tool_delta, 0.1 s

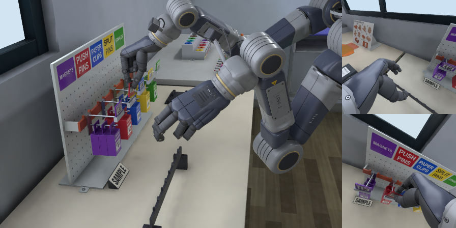R -118 346 1006, -16 98 -14, -91 -9 39, 0, tips 16 39 124, 18 52 126, 7 45 62, -10 43 56, -22 41 51. L -5 356 739, -36 82 44, 78 0 63, 59, tips 15 -10 124, 24 -84 125, 6 -84 126, -10 -40 66, -22 -39 59. Base. Camera 1388, -1 40 92, 100 3 0

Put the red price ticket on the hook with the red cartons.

R500501506501498501500t500509497i501490496m500499501r500500499l501499501 L500500500500500500499t500500500i500501500m500500500r500500500l500500500 B500500500
